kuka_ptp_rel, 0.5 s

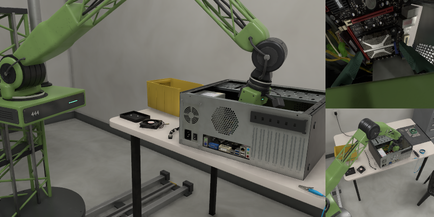R joints -4 53 81 5 61 14, 940 82 69, -25 6 -97, -22 -98 0, 100. Torso joints 560. Base. Camera 1125 -832 383, -44 86 -27, 89 46 0

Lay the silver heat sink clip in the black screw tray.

PTP_REL {A1 -0.02, A2 0.54, A3 0.35, A4 0.06, A5 -0.91, A6 -0.08}
